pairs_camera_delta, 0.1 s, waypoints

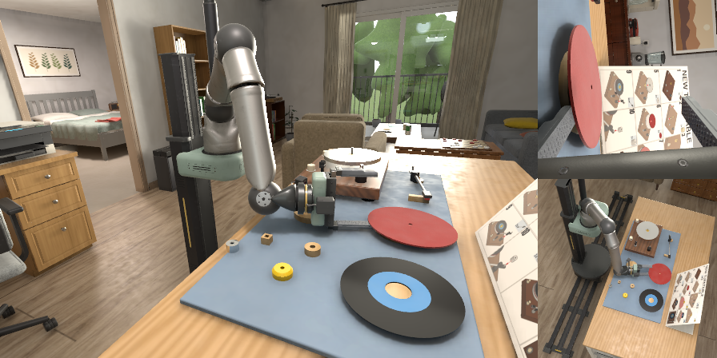R 214 45 626, 100 2 -10, -2 -94 -33, 110. Base. Camera 343, -4 -94 -33

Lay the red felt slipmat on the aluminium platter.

position x=+10 y=-4 z=-1 rotation rx=+0.1 ry=-0.2 rz=+0.4 | base forward=+0 left=-1 turn_left=+0.0
